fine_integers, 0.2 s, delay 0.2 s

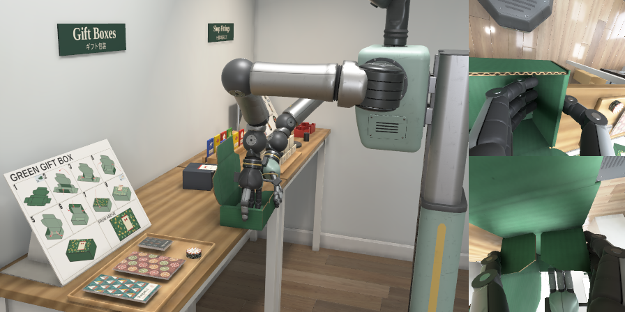R 463 -98 816, 7 71 -70, -100 10 -1, 126, tips 0 -85 140, 23 63 146, 0 69 149, -23 69 148. L 444 90 819, 0 29 -96, -7 96 28, 28, tips 0 23 144, 23 -23 146, 0 -23 146, -23 -23 146. Base. Camera -15 1545 1408, 32 -91 -25, -94 -33 2
46277,-9839,81609,-16567,18227,6859,12610,0,-8453,14029,2303,6334,14642,0,6884,14856,-2303,6931,14778,44420,8962,81938,-1143,30997,4516,2790,0,2267,14376,2303,-2286,14604,0,-2293,14581,-2303,-2284,14587,0,0,0

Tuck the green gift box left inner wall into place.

46254,-9862,81585,-16629,18232,6919,12062,0,-6913,14728,2303,5012,14823,0,6472,15005,-2303,6530,14907,44448,9317,81768,-1115,31106,4618,1678,0,1507,14172,2303,-1855,14513,0,-1828,14492,-2303,-1855,14496,3,-10,0
